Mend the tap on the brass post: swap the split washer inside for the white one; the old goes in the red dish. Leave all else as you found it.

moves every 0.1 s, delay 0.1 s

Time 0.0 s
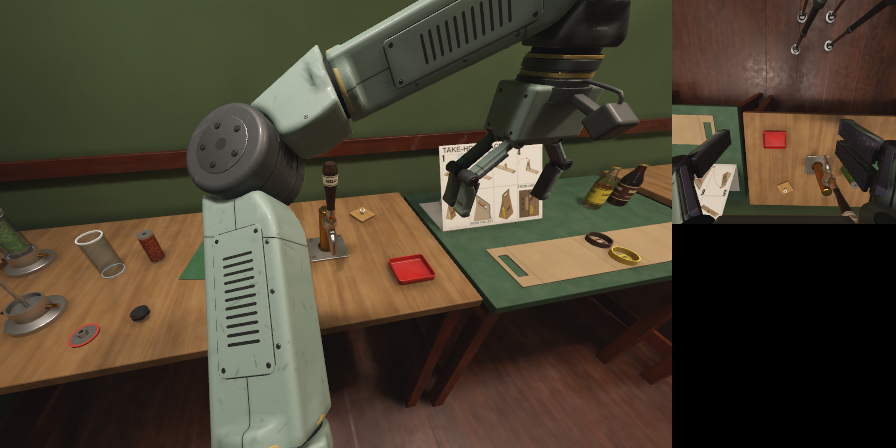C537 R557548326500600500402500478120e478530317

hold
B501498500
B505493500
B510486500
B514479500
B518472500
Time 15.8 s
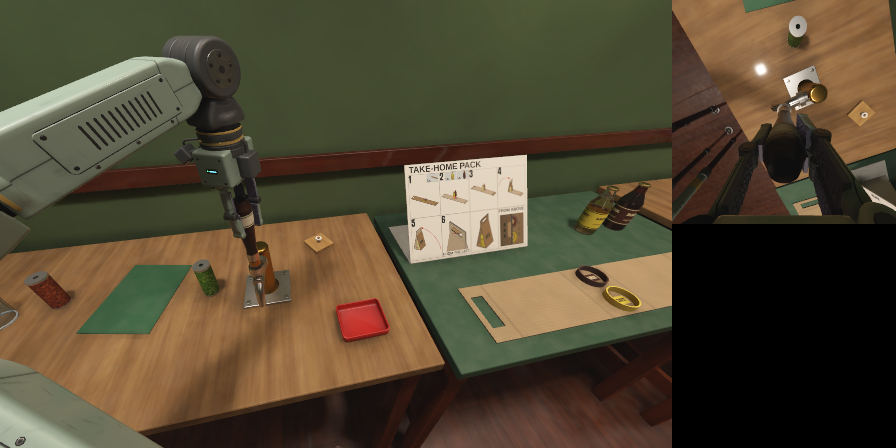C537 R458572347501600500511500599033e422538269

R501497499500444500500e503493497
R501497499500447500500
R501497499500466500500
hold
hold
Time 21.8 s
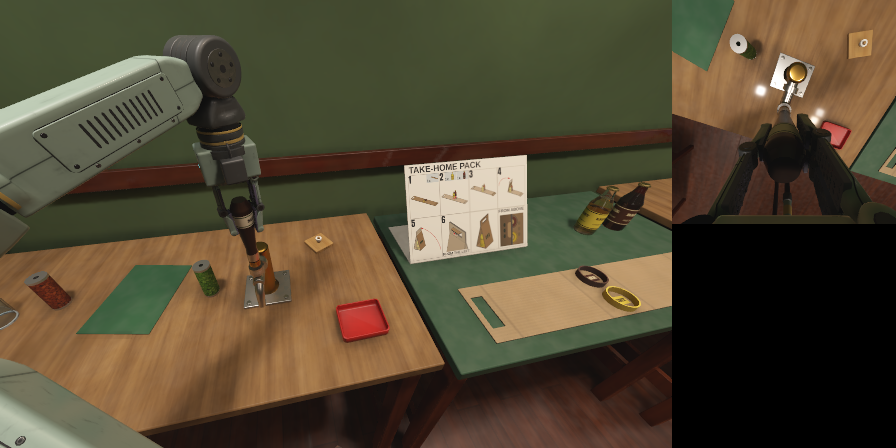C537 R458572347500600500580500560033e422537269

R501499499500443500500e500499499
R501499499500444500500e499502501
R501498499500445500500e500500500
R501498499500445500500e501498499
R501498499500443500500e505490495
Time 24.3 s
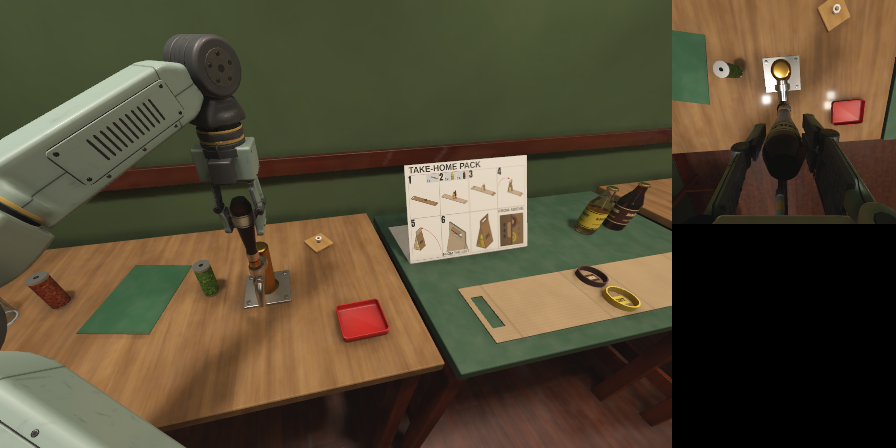C537 R459571347500600500600500501046e419545274

R500500500500557500500e500500500
R500500500500556500500e500499499
R500500500500555500500e499504502
R500500500500555500500e499502501
R500500500500556500500e500500499
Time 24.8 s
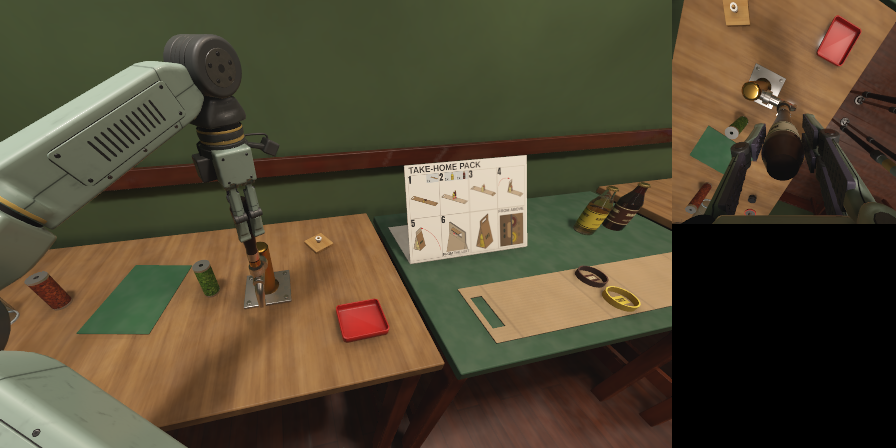C537 R459571347500600500552500415046e419546274

R500500500500556500500e500501500
R500500500500555500500e500499499
R500500500500556500500e500500500
R500500500500557500500e500499499
R500500500500556500500e500499499
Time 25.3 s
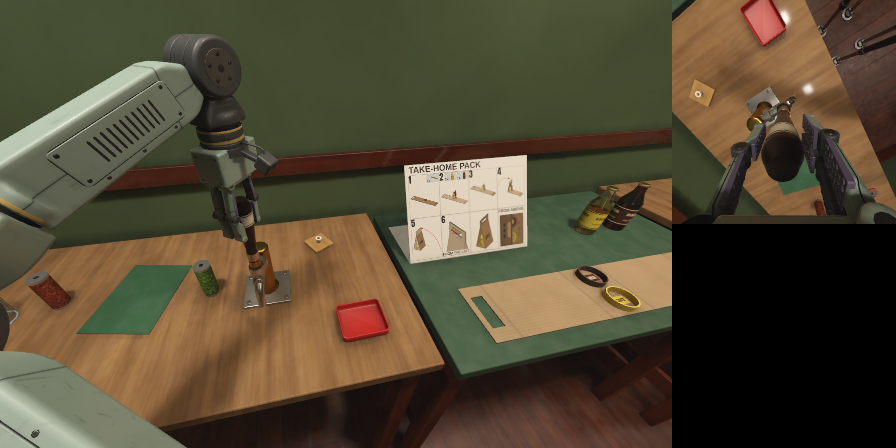C537 R459571347500600500455500411046e419546274

R500500500500556500500e500501501
R500500500500556500500e500499499
R500500501500556500500e499504503
R500500500500555500500e498509506
R500501500500553500460e499505503
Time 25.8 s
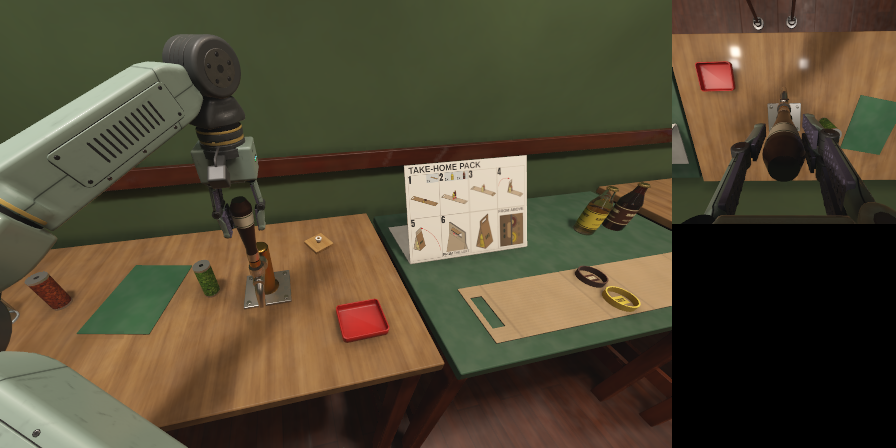C537 R459572347500600500400500492046e419547274

R500500500500534500460
R500499500500509500460
R500500500500479500462
R501500500500456500500e505480488
R500499500500445500500
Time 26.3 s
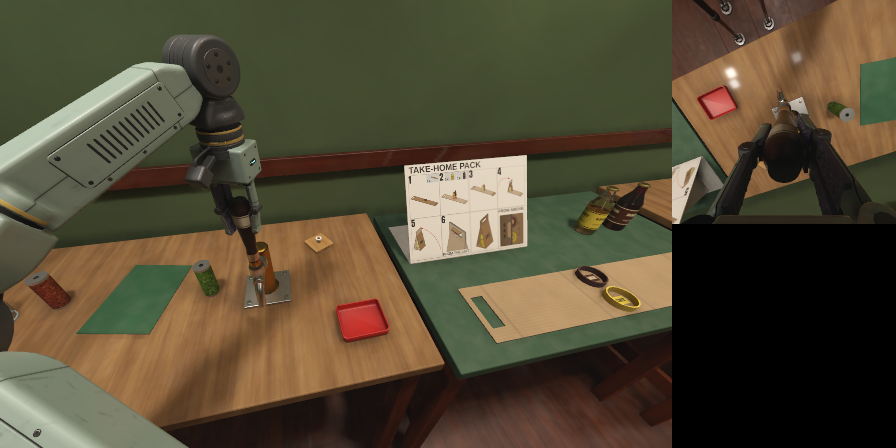C537 R459572347500600500401500511033e419547274

R500499500500444500500
R500499500500444500500e507484492
R500499500500443500500e504492497
R500499500500443500500e501498500
R500499500500445500500e500500501
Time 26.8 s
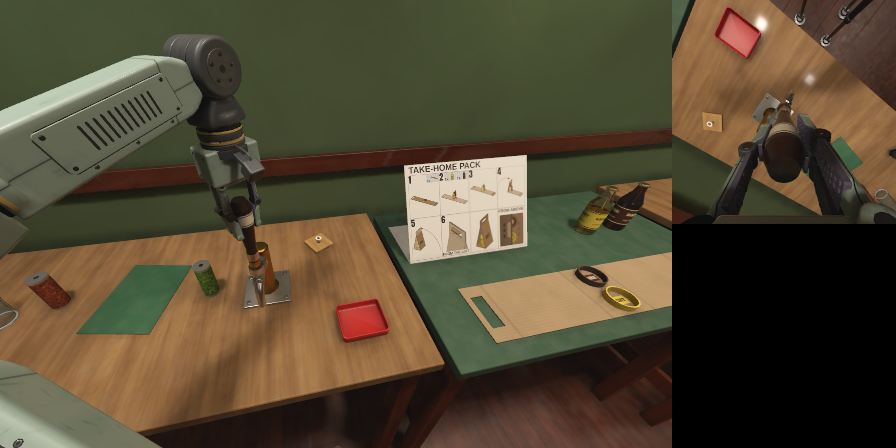C537 R459572347500600501439500421033e422538269

R499499500500444500500e502497499
R499499500500444500500e501499500
R499499499500443500500e499502502
R499499499500443500500e500500500
R500499499500444500500e500500500
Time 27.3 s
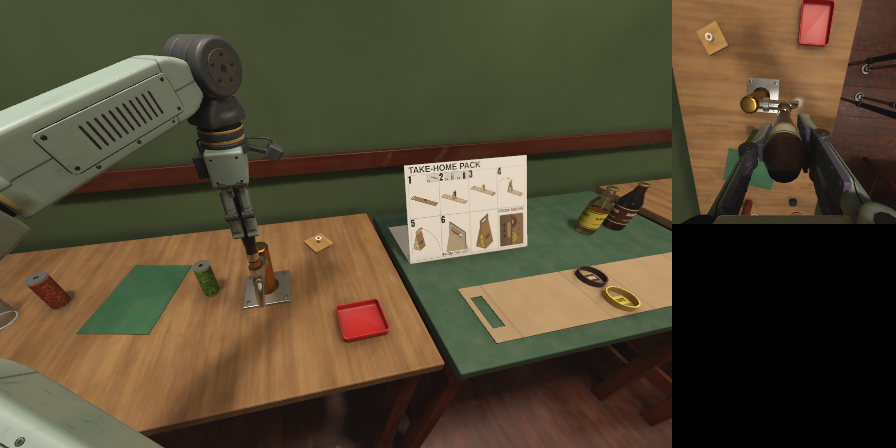C537 R459572347500600500536500407033e422538269

R500499499500443500500e501498499
R499499499500445500500e501498499
R499499499500445500500e499502501
R500499498500444500500e499501499
R500499498500443500500e500499499
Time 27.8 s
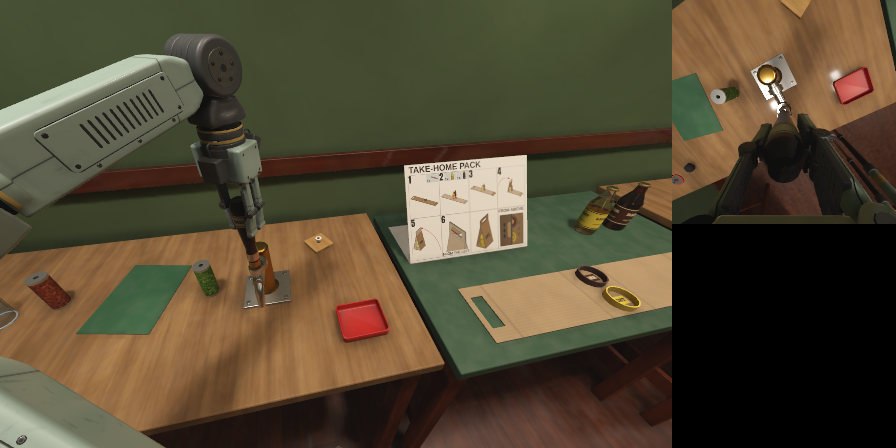C537 R458571347500600500598500481033e422538269

R500499498500443500500e500499498
R500499498500443500500e500500499
R500499498500443500500e499501499
R501499498500444500500e499501499
R501499498500444500500e501497497
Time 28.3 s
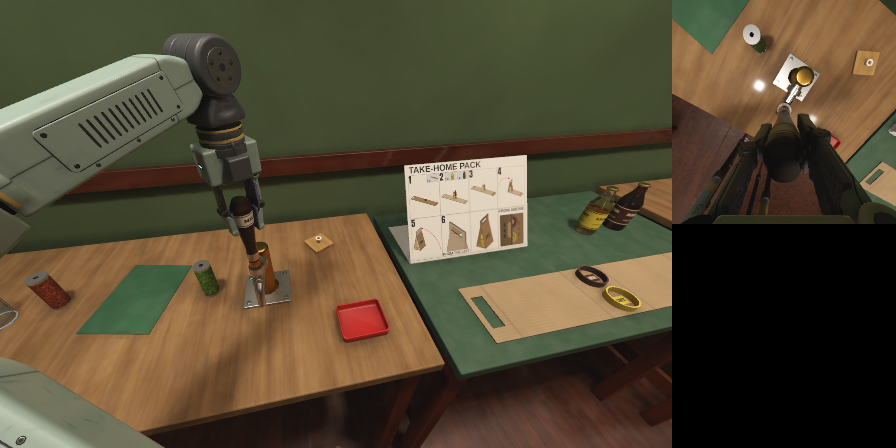C537 R458571347500600500566500575033e422537269

R501499499500444500500e501498498
R501498499500445500500e499502500
R501498499500444500500e500499499
R501498499500443500500e504491495
R501497499500448500500e503493497
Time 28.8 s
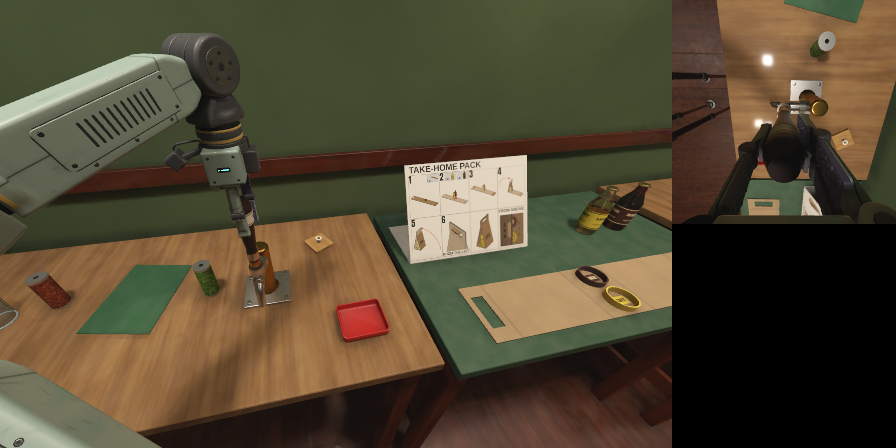C537 R459571347501600500470500595033e422537269

R501497499500467500500
R501497499500488500500
hold
hold
R501498500500501500512
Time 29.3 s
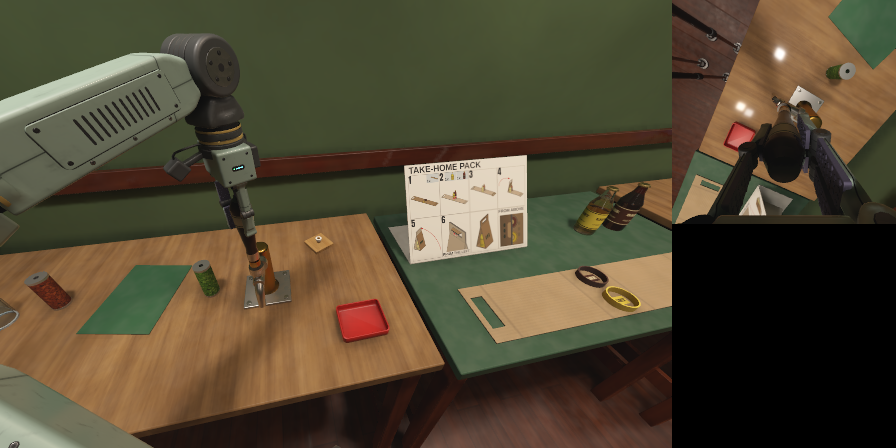C537 R459571347501600500435500576033e423535267

R501499500500505500500
R501500500500524500500
R500501500500544500500e491522512
R499501500500553500500
R499500500500555500500
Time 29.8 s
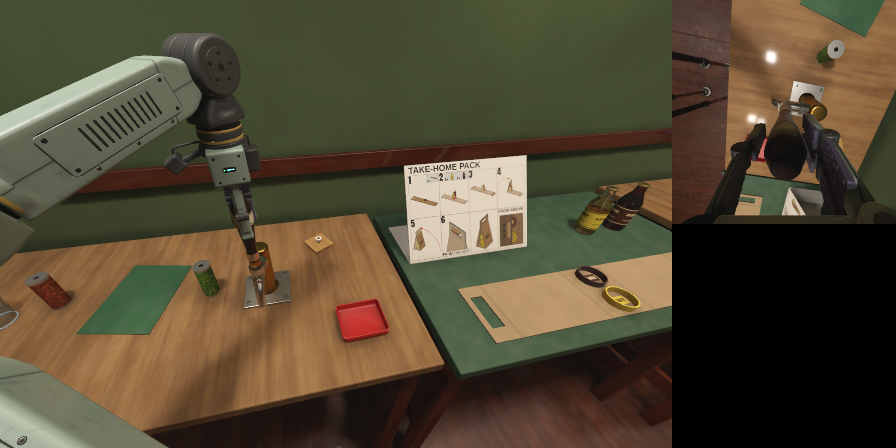C537 R459571347501600500473500596046e421539270

R500500500500555501500e497513509
R500500500500557501500e498508506
R500500500500555500500e500500501
R500500500500556500500e500500500
R500500500500556500500e501499500
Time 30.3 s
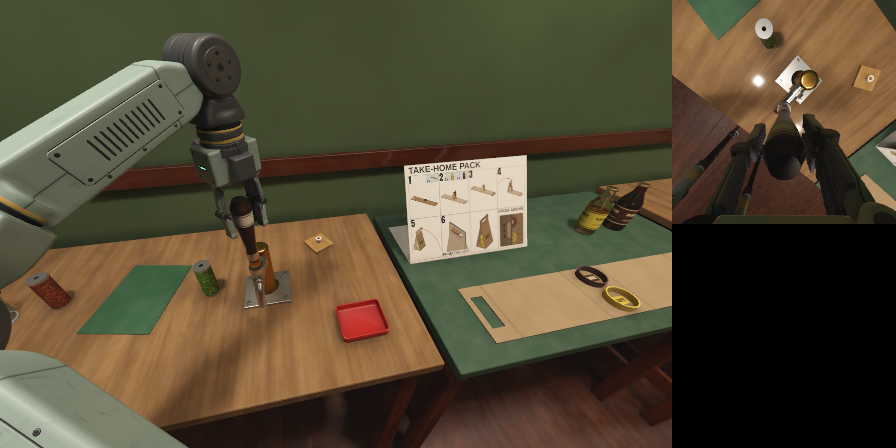C537 R459571347500600500568500574046e419546274

R500500500500556500500e501498499
R500500500500556500500e500500500
R500500500500556500500e500499499
R500500500500556500500e500500500
R500500500500557500500e500500500
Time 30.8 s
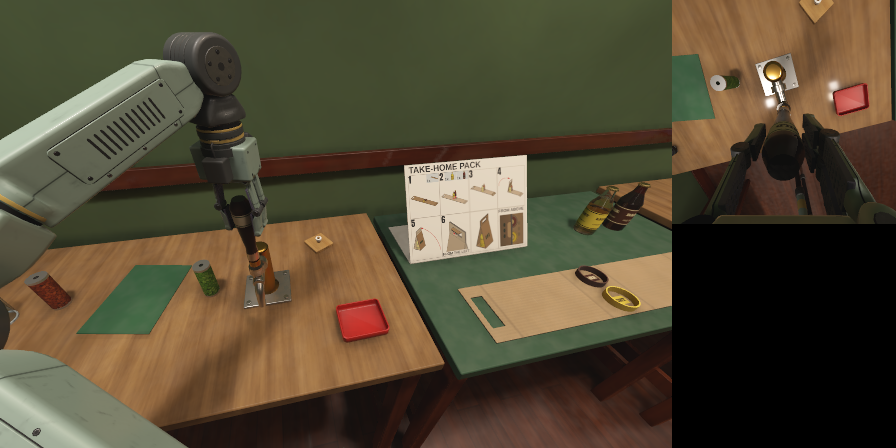C537 R459571347500600500598500481046e419546274

R500500500500557500500e500499499
R500500500500556500500e499501499
R500500500500557500500e500499499
R500500500500557500500e500501500
R500500500500555500500e500500500
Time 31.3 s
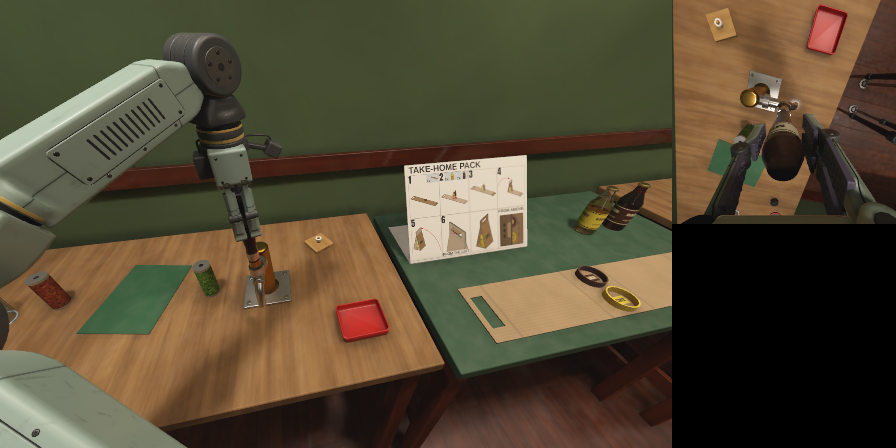C537 R459571347500600500533500406046e419546274

R500500500500555500500e500499499
R500500500500555500500e500500501
R500500500500556500500e500499499
R500500500500556500500e500500500
R500500500500556500500e500500499
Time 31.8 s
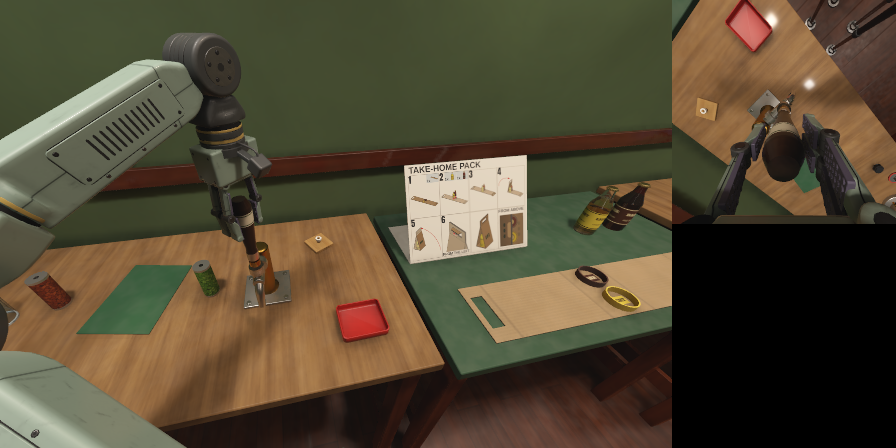C537 R459571347500600500438500422046e419546274

R500500500500557500500e500499499
R500500500500556500500e499502501
R500500500500556500500
R500501500500553500460
R500501500500533500460
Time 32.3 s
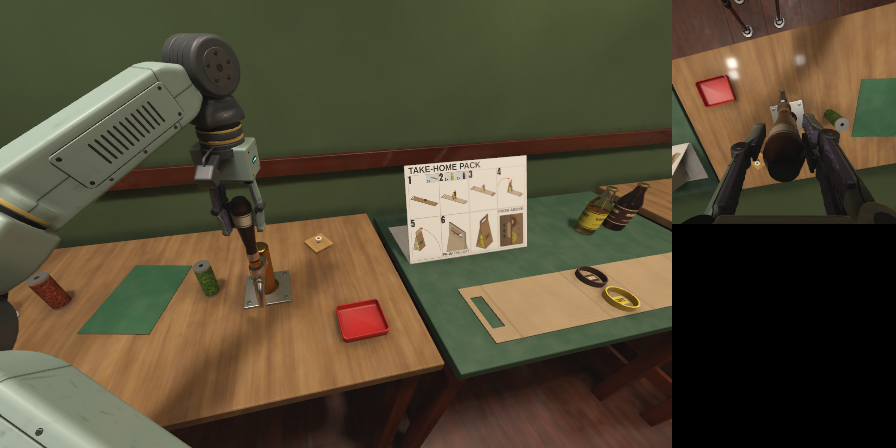C537 R459571347500600500401500513046e419548275

R501500500500509500460
R500499500500481500460e503488494
R500500500500459500465
R500499500500449501500
R500499500500446500500
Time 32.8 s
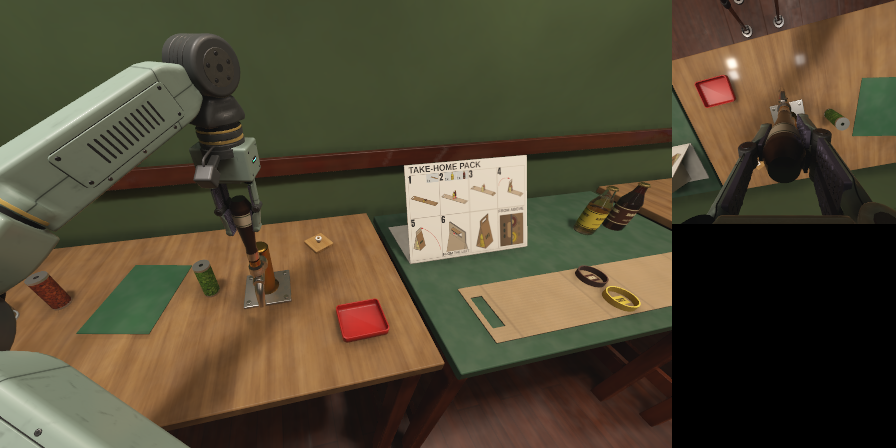C537 R459571347500600501400500494033e419547275

R500499500500447500500e508477487
R500499500500447500500
R500499500500447500500e505487494
R500499500500448500500e502495498
R500499500500448500500e501499500
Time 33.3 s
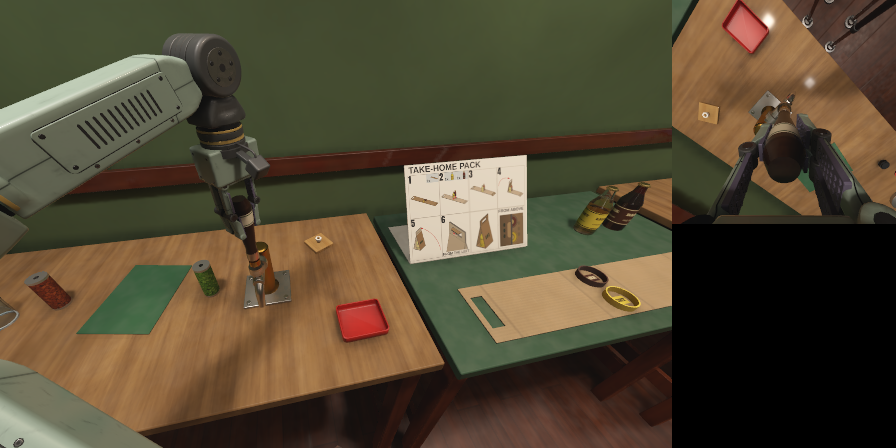C537 R459571347500600501448500415032e422538269

R500499500500447500500e500500501
R499499499500448500500e501498500
R499499499500447500500e500500501
R500499499500447500500e501499500
R500499499500448500500e500500501
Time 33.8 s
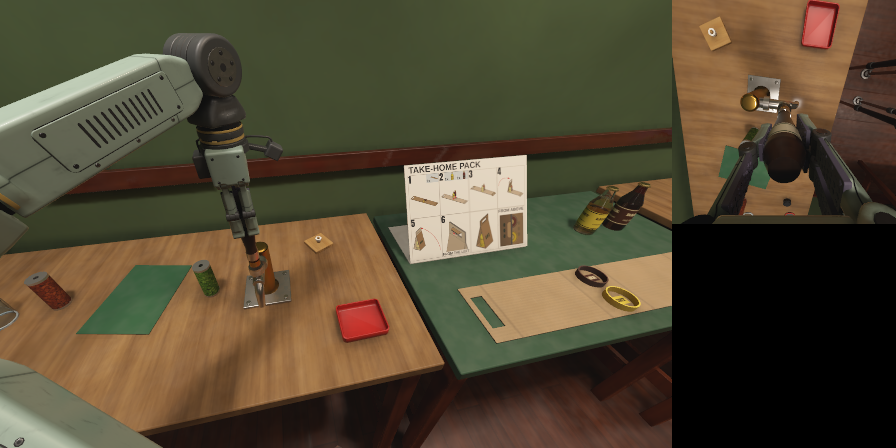C537 R459571347500600500541500409032e422537269

R500499499500448500500e499503502
R500499499500447500500e499502501
R500499499500447500500e500500500
R500498499500446500500e500501500
R500498499500447500500e501498499
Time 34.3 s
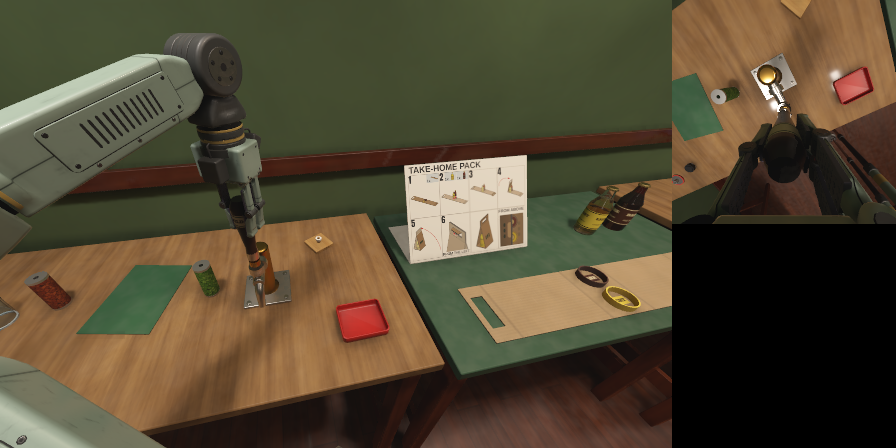C537 R459571347500600500598500481032e422537269

R500498498500448500500e500500500
R500497498500448500500e500499499
R500497499500451500500e500501500
R500498499500469500500
R500500500500488500500
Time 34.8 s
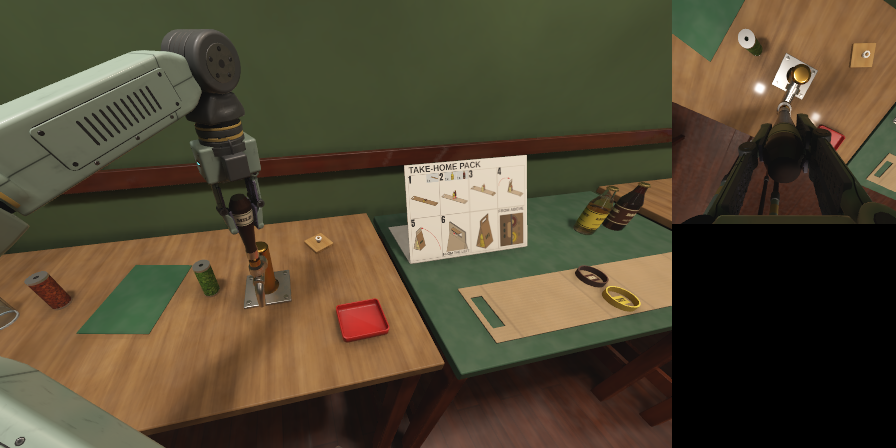C537 R458570347500600500575500566032e422537269

hold
hold
R500498500
R500495500500501500500
R500491500500508500500
R499488500500516500500
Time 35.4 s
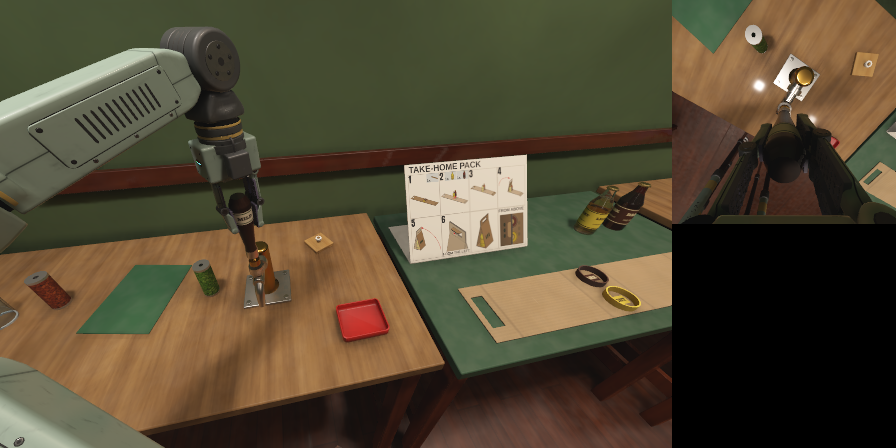C537 R458569347500600500573500569032e423537269

R493486502500520500500
R486486506500520500500
R474494510499519500500
R463502513500520500500
R456511515500520500500
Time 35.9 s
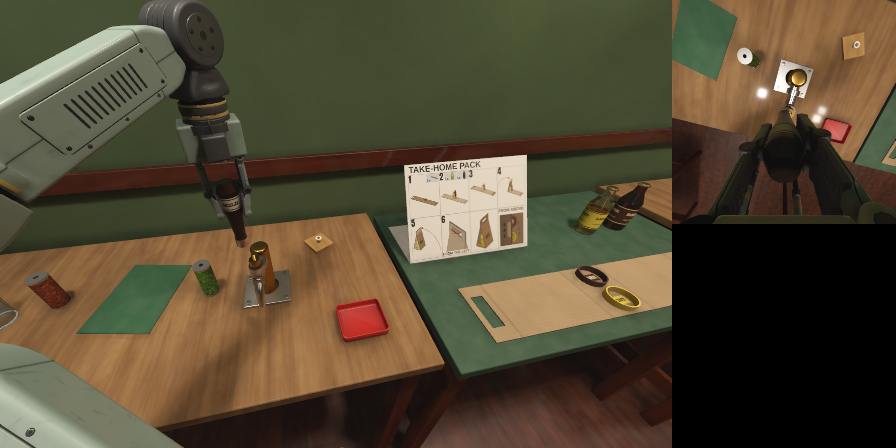C537 R452563349500600500591500541032e422539273

R453517516500520500500
R453521516500520501500e495510502
R453523516501520501500e496508501
R455523515501519501500
R455526515501520501500
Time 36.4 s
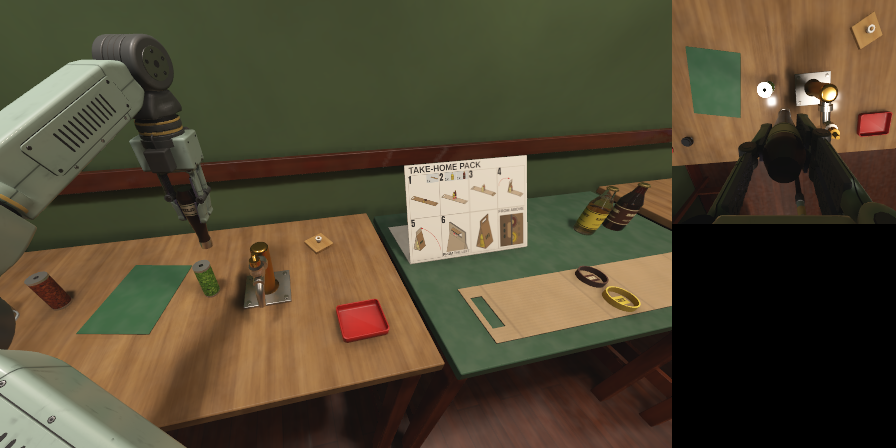C537 R428573358501600499600500506032e419547275

R457527515500520501500
R457529515500520501500
R457531515501520501500
R459533515501520501500
R462534513501519501500
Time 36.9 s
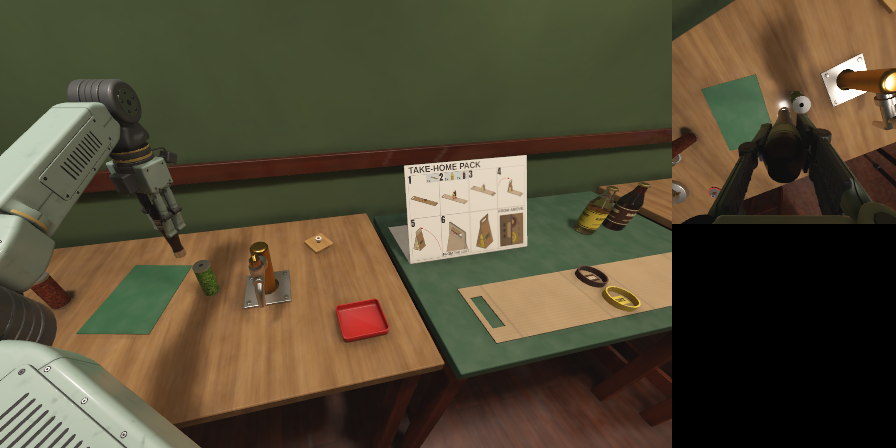C537 R405587365500600499595499470032e418556282

R464537513501520501500
R470537511501520500500
R476535509500520501500
R485530506501520501500
R493524503501520501500
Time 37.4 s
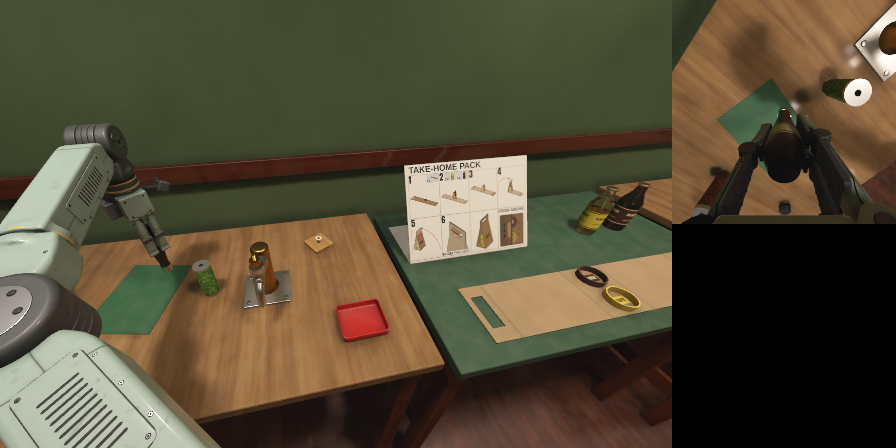C537 R388606371500600499579499438032e419565289

R497519501500520500500
R499515501500518500500
R500512501500512500500
R500509499
R500506500
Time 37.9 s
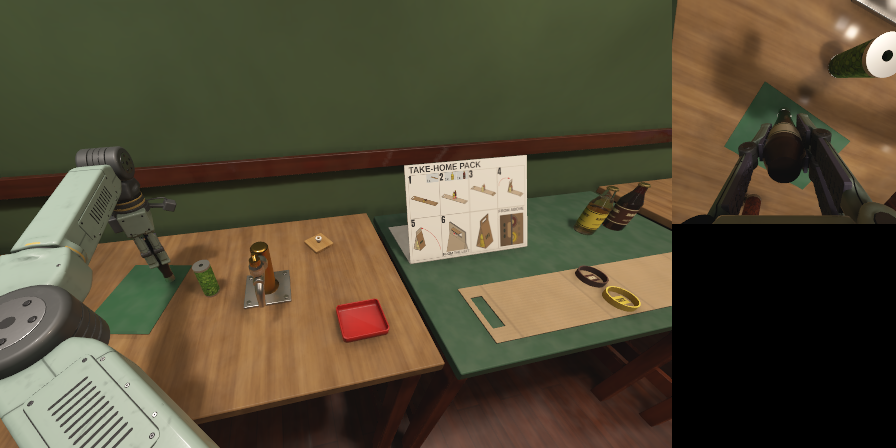C537 R386616372500600500555500417032e418570289

R500504500
hold
hold
hold
R500501500500500500512
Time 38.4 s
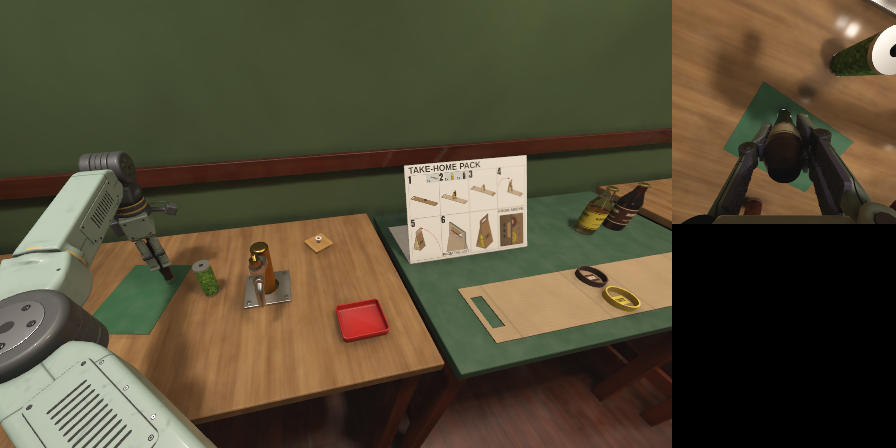C537 R386618372499600500555500416032e418571289

hold
R500500500
hold
hold
hold
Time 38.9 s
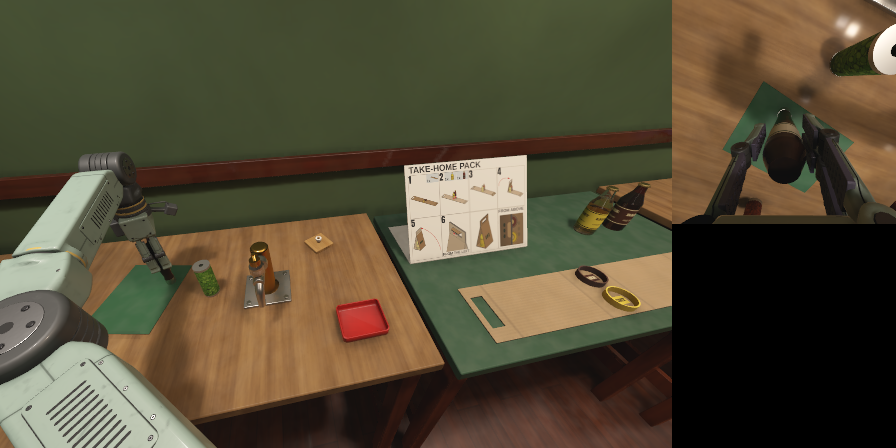C537 R386618372499600500555500416046e418571289

R500497500500504500500
R500493500500512500500
R500487500500518500500
R500482500500520500500
R500476500500520500500
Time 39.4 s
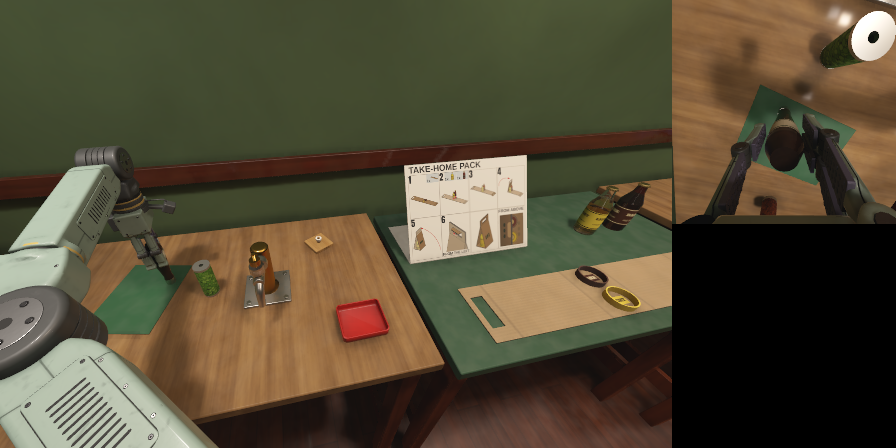C537 R386615372500600500538500408046e418570289

R500471500500520500500
R500471500500520500500
R500473500500520500500
R504479499500519500492
R509481497500519500500
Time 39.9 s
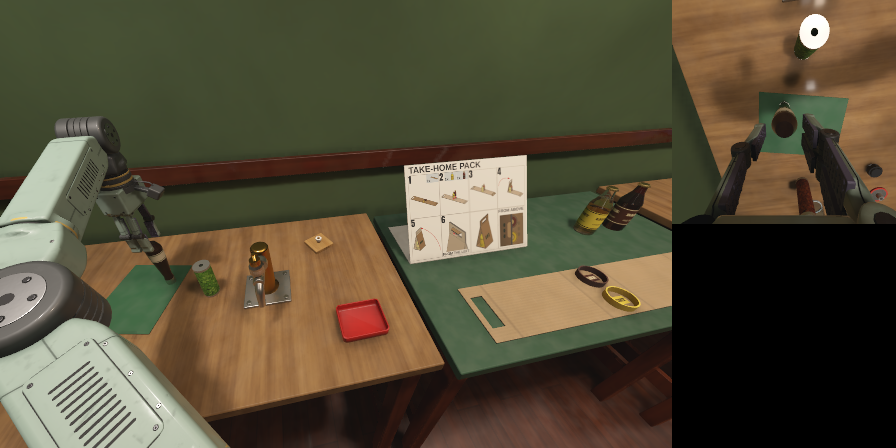C537 R386600372500600501502501400046e421563292

R518482494500520500500
R528481490500520500500
R536482488499519500500e493487477
R542484485499520500500e493485475
R546486484500520499500
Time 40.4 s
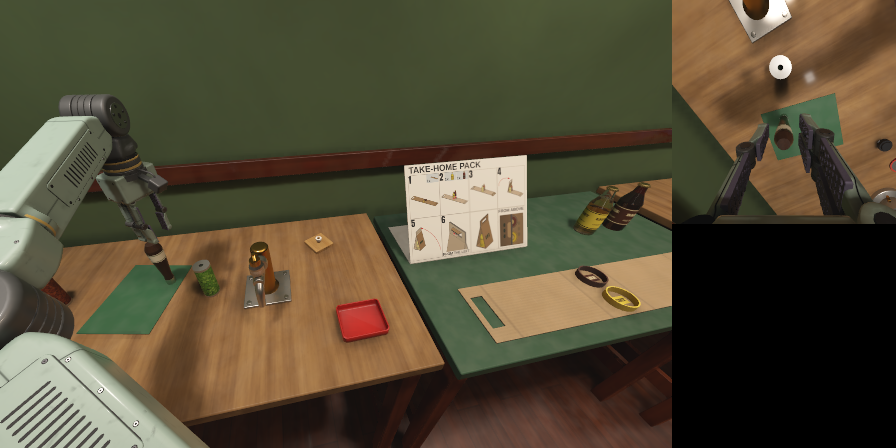C537 R400591368499600500467500406038e419557284

R548487483500520499500
R547488484499519499500
R547490485499519499500
R548491484499520499500
R548492484499520499500
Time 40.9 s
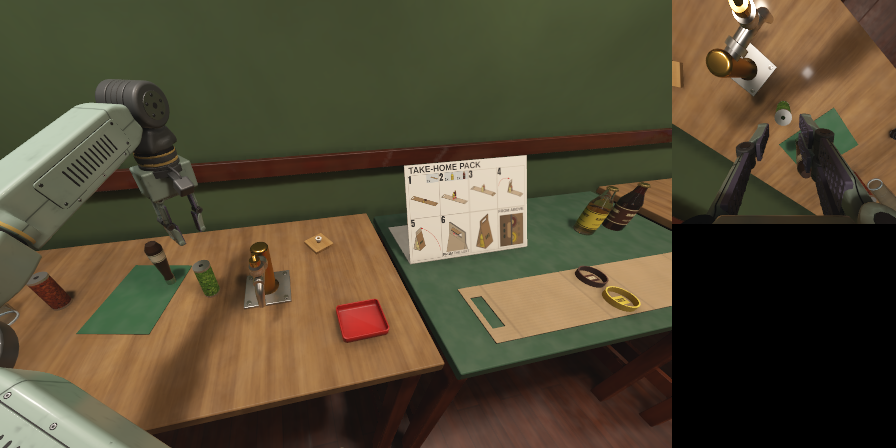C537 R424585359499600501435500424038e416553274

R548493484500519499500
R550495483500520499500e503486492
R547498484499519499500e505484494
R542501486499519499500e503493500
R535505489499520499500
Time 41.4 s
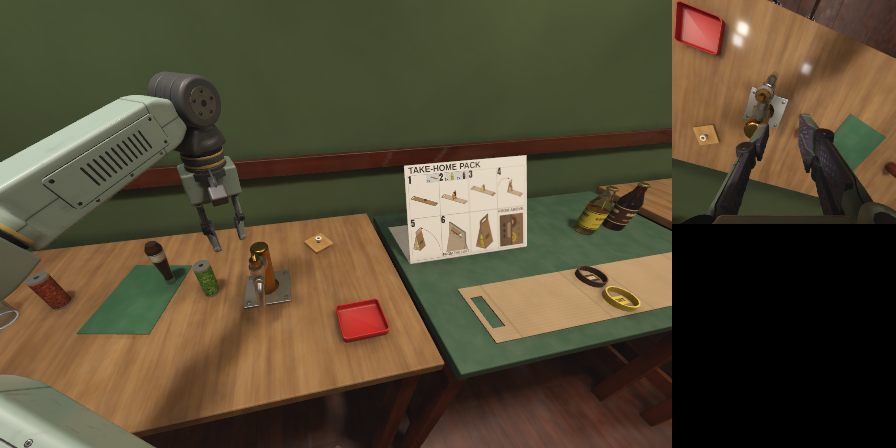C537 R449582350499600501412499452038e417548270

R525509492500520499500
R515513495500520499500
R507517498500520499500
R502518501499519499500
R500518501499519499500e498505498
